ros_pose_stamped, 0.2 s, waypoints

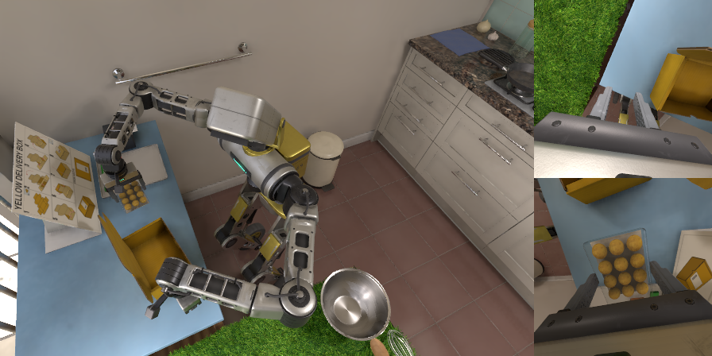R 435 -257 122, 0 0 -100, 100 -5 0, 91. L 446 217 154, 0 0 -100, 2 -100 0, 38. Base. Camera 438 531 1057, -38 -46 -80, -80 61 3
right_pose: {position: {x: 0.4350, y: -0.2568, z: 0.1218}, orientation: {x: -0.725, y: -0.688, z: 0.000, w: 0.001}}
right_gripper: {position: 0.0907}
left_pose: {position: {x: 0.4455, y: 0.2172, z: 0.1536}, orientation: {x: 1.000, y: 0.008, z: 0.000, w: 0.001}}
left_gripper: {position: 0.0383}
base: {forward: 0.0000, left: 0.0000, turn_left: 0.000}

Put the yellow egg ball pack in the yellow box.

right_pose: {position: {x: 0.4493, y: -0.1952, z: 0.1254}, orientation: {x: -0.710, y: -0.704, z: 0.001, w: 0.000}}
right_gripper: {position: 0.0879}
left_pose: {position: {x: 0.4454, y: 0.2172, z: 0.1535}, orientation: {x: 1.000, y: 0.008, z: -0.001, w: 0.002}}
